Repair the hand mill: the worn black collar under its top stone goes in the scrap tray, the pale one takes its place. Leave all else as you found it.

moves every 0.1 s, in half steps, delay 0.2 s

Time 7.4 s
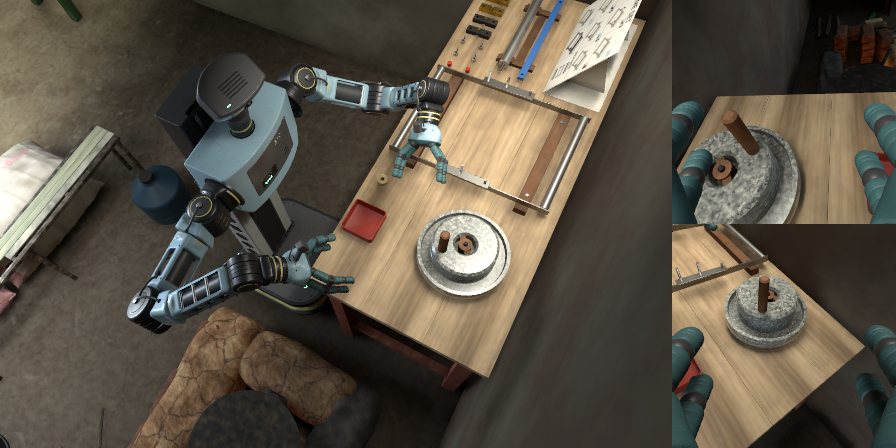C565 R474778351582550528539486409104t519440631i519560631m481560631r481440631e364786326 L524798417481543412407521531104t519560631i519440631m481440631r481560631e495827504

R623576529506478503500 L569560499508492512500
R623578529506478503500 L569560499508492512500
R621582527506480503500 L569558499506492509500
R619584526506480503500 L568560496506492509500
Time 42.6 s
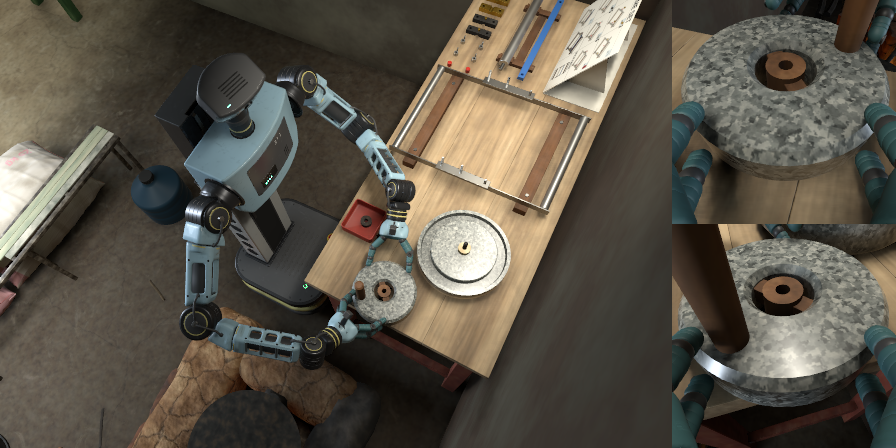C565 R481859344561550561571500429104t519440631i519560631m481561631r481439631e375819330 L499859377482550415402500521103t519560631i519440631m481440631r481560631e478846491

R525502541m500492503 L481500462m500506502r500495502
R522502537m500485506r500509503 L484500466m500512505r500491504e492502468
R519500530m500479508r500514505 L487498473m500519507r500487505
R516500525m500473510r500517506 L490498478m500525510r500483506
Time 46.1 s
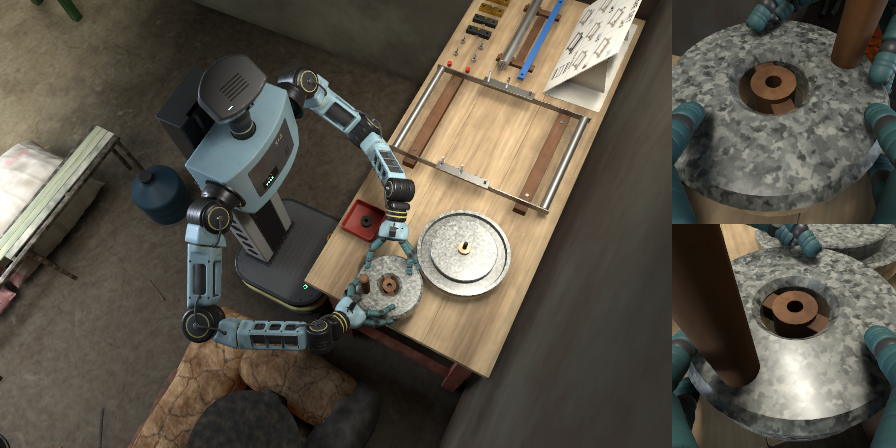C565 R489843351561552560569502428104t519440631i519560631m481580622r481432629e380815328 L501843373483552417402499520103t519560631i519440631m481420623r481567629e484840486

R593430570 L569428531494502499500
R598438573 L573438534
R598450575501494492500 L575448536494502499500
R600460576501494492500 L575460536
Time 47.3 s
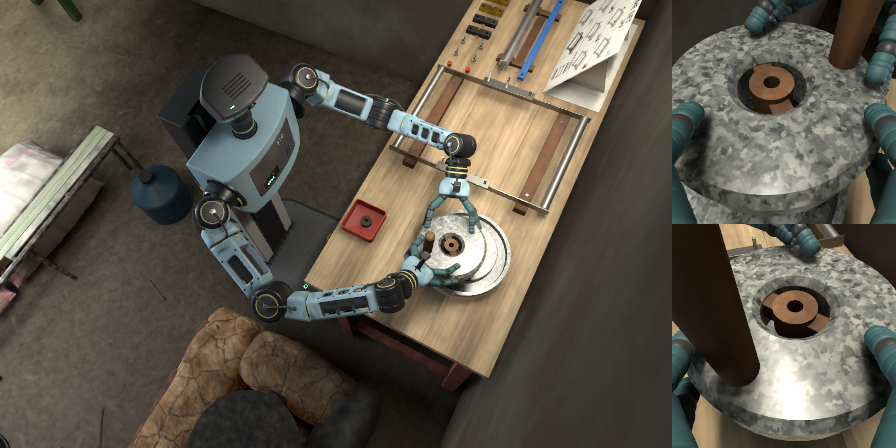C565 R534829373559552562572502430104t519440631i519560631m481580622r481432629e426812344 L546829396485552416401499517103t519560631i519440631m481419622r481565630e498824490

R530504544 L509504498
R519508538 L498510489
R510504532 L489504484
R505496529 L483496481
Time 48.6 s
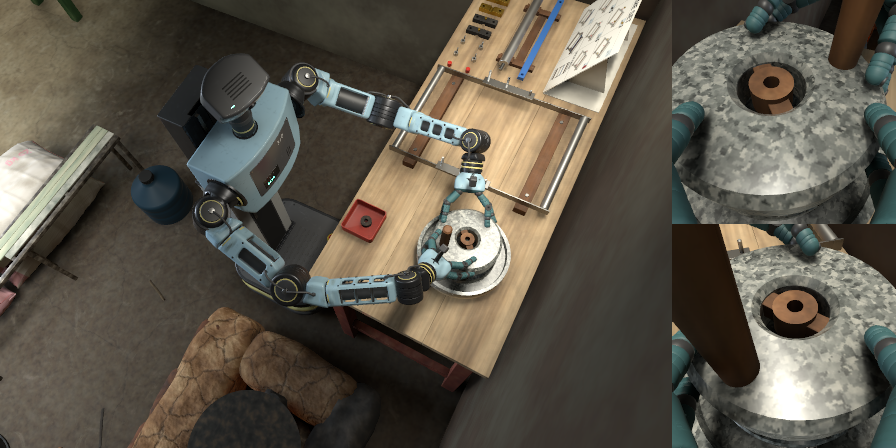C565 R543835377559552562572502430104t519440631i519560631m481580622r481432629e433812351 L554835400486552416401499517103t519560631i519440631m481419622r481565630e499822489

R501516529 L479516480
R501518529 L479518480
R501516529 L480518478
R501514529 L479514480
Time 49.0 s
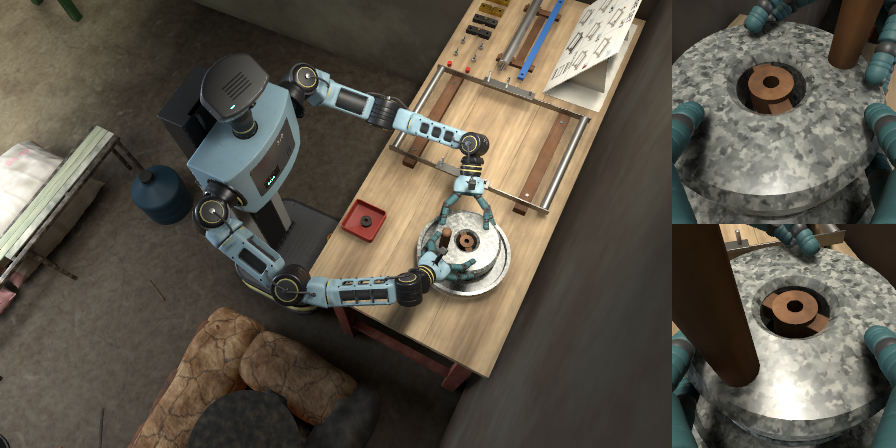C565 R543840377559552562572502430104t519440631i519560631m481580622r481432629e433814351 L554840400486552416401499517103t519560631i519440631m481419622r481565630e498824489

R501510529 L479510480
R503504529 L479504480
R503498529 L479500480
hold
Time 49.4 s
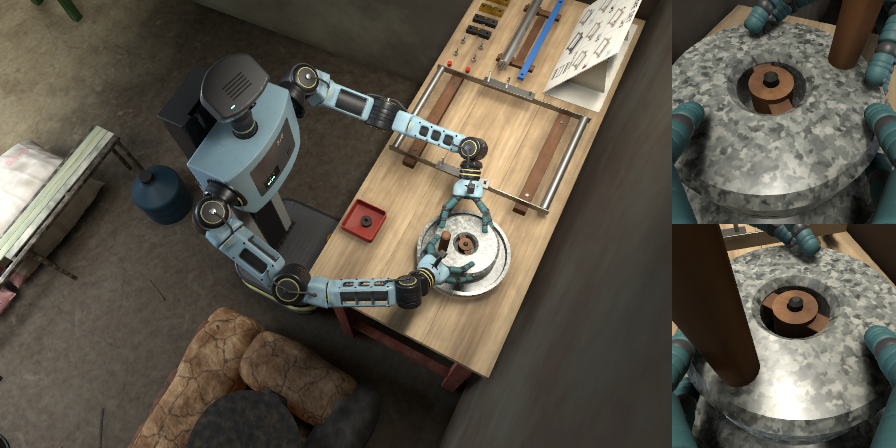C565 R542844377559552562572501430104t519440631i519560631m481581622r481433629e432816352 L554844400486552416401500517103t519560631i519440631m481419622r481565630e497825489

R503498527503496496500
hold
hold
R500496510t500494500i500506500m500439514r500546507 L495496493t500506500i500493500m500562514r500456506
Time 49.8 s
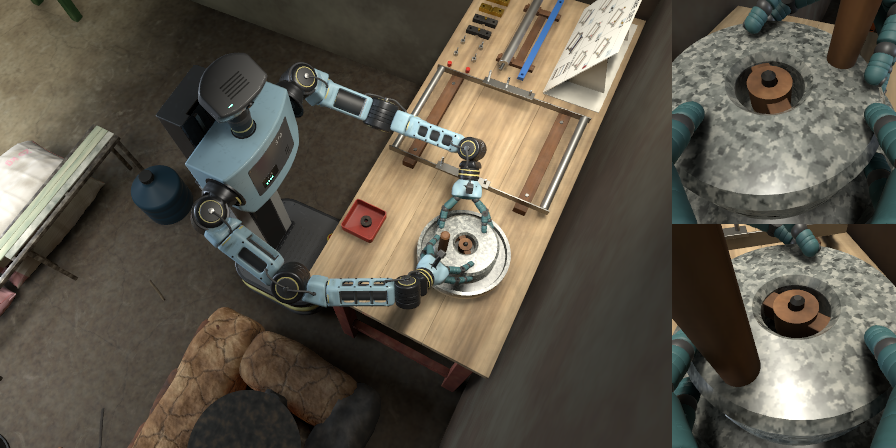C565 R542844377559552562572500431104t519440631i519560631m481581622r481433629e433815353 L554844400486552416401501517103t519560631i519440631m481418621r481564630e497825488

R497496495r500545508 L507496507r500458507
R495496485r500543508 L513496517i500495500m500561514r500459507
R493496480m500442512r500541507 L514498521r500460507
R495498483m500446509r500539506 L513498517r500462505
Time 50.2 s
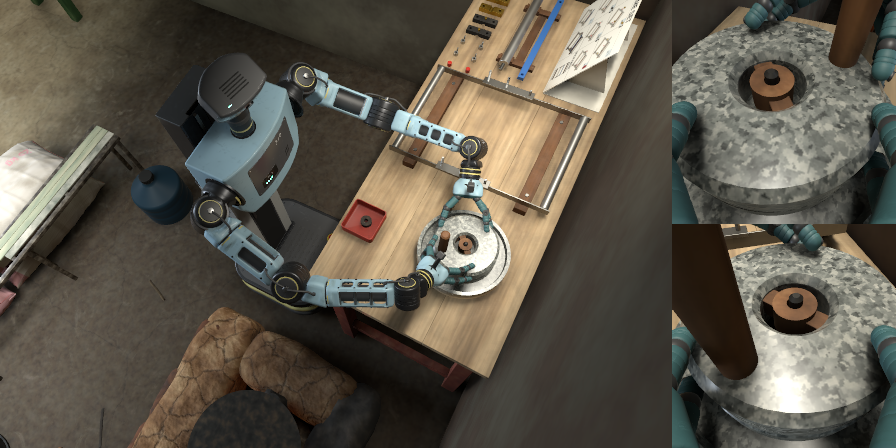C565 R542844375559551562572500431112t519434631i519566631m481574627r481436632e433815353 L555844402485551415402500517112t519566631i519434631m481426627r481563632e498824488

R495498485r500537505 L512498514r500465504
R495498485r500535505 L512498514r500468504
R491496484r500532504 L509496518498500502500m500537503r500473503
R481486484502502500500m500466502r500527503 L501488525500496502500m500529502r500479502
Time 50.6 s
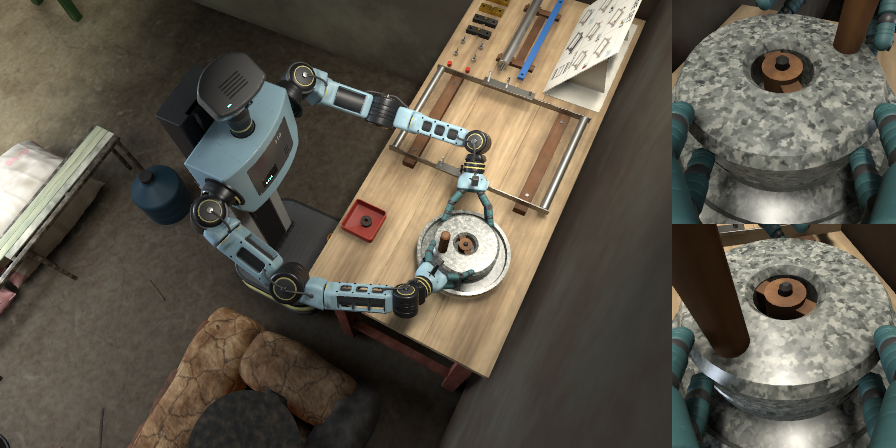C565 R540843371559551562573500431112t519434631i519566631m481556634r481444635e432814352 L558843406485551415402500518112t519566631i519434631m481447635r481552636e499821489

R467474482500508500500m500474501r500522502 L495474538502492500500m500521501r500485501
R443456479497516504500m500484500r500514500 L487456559504484501500m500509500r500493500e484530564
R419440477497524506500m500498500r500501499 L477442581506476501500m500490500r500507499e478534587
R399430473494532509500m500524498r500478496 L469430598510466502500m500470496r500524496e472528605
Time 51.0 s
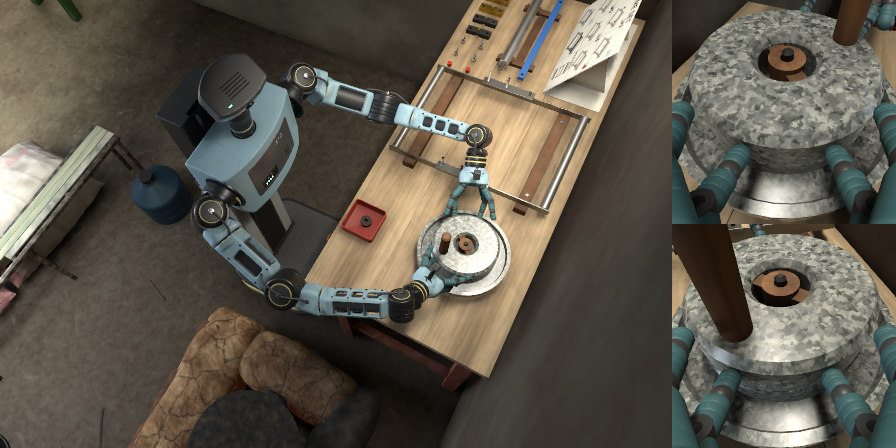C565 R536840367561552560570500428112t519434631i519566631m481530637r481465638e426816346 L559841412488552415401500514112t519566631i519434631m481471637r481537638e498824495

R387424471494538511500m500534496r500471495 L464424605514460501500m500467494r500526494e469514614
R384422470493542513500m500531494r500474494 L461420609514458501500m500474494r500521494
R383422472493542513500 L461420609514458501500r500512496
R389426473494538511500m500510496 L464424603514462503500
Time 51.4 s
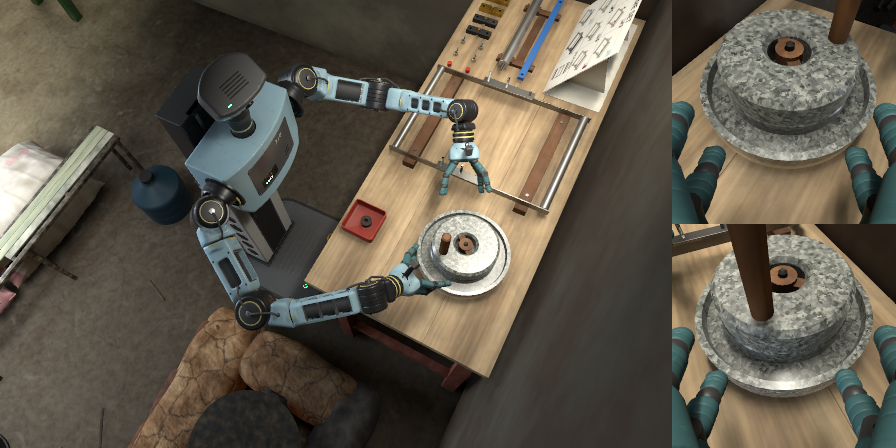C565 R520829362569558544553501415112t519434631i519566631m481556635r481441634e407812332 L554829429506557418400500492112t519566631i519434631m481441633r481560633e493827514

R399432475494534511500 L466432595512468502500
R419444479496526509500 L474444576510476502500
R440458483497518506500 L479458559506484501500
R463474489499510504500 L487474536504490501500
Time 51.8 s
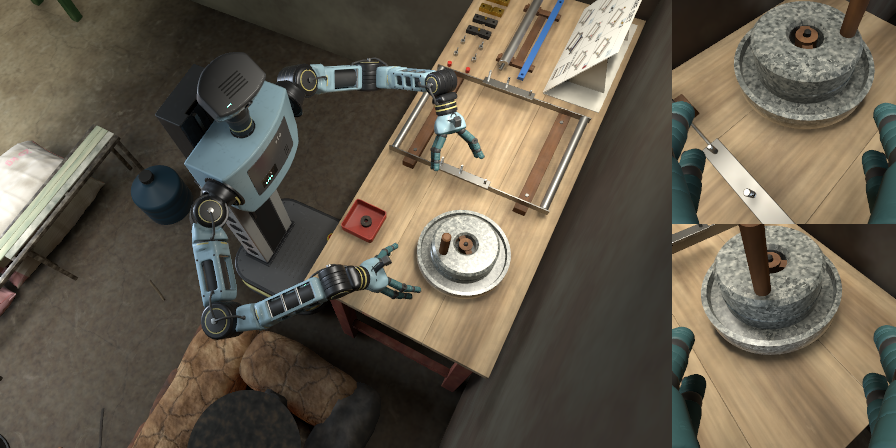C565 R503818358573563527535500406112t519434631i519566631m481566631r481434631e392804326 L549818445521563425404500473112t519566631i519434631m481435631r481566631e489823529

hold
hold
hold
hold
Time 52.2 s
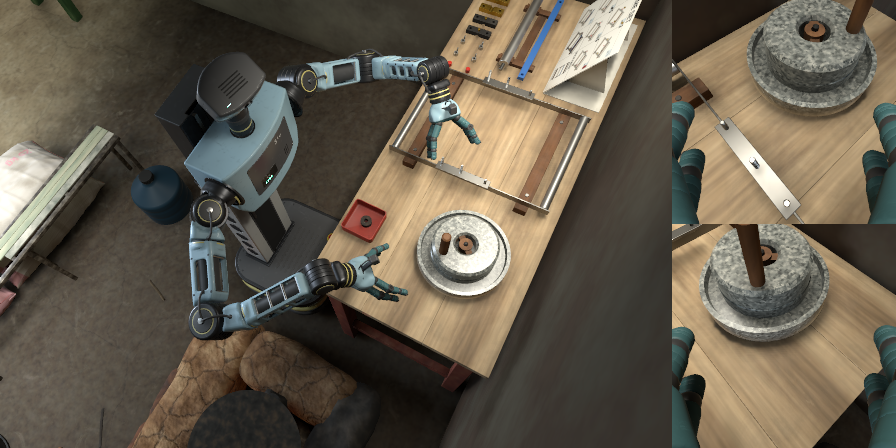C565 R499815356573564524531500405112t519434631i519566631m481566631r481434631e388802325 L548815449524564427405500468112t519566631i519434631m481434631r481566631e487821532

hold
R496498499
L498498500
R496498497
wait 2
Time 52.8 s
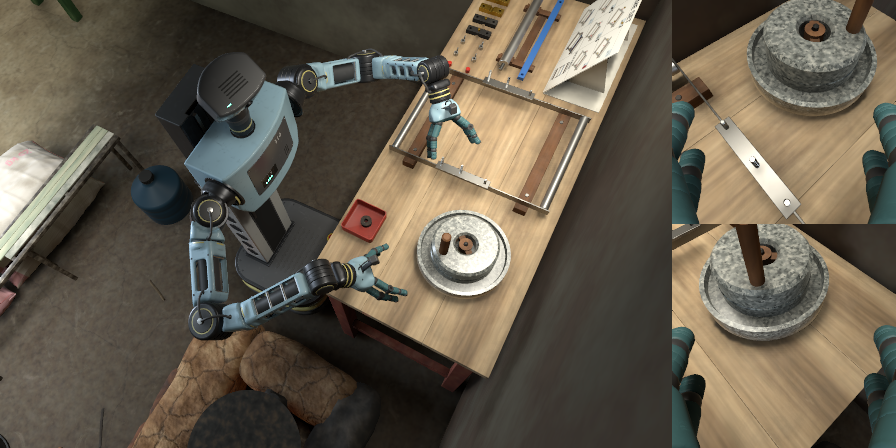C565 R498814356573564524531500405112t519434631i519566631m481566631r481434631e388802325 L548815449524564427405500469112t519566631i519434631m481434631r481566631e487821532

hold
R498500502
hold
hold
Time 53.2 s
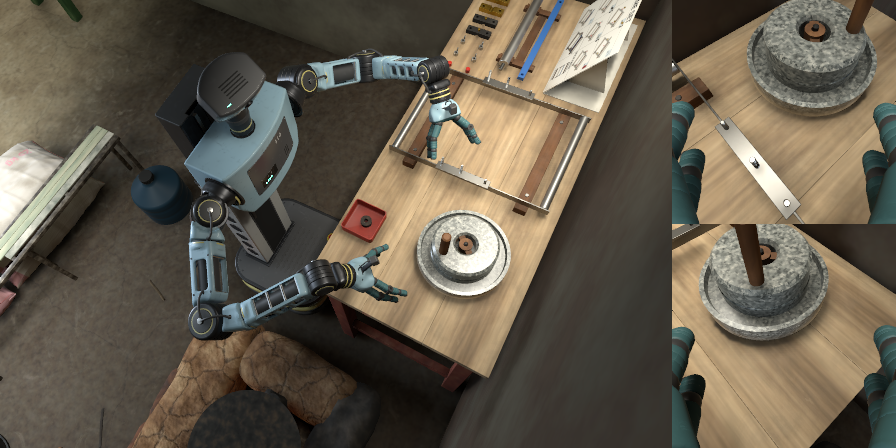C565 R498814356573564524531500405112t519434631i519566631m481566631r481434631e388802325 L548815449524564427405500469112t519566631i519434631m481434631r481566631e488821532

hold
hold
hold
hold
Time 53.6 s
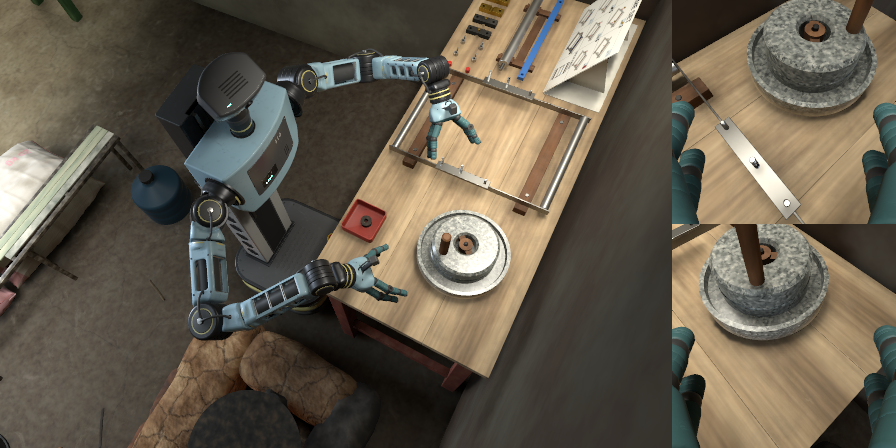C565 R498815356573564524531500405112t519434631i519566631m481566631r481434631e388802325 L548815449524564427405500469112t519566631i519434631m481434631r481566631e488821532

done
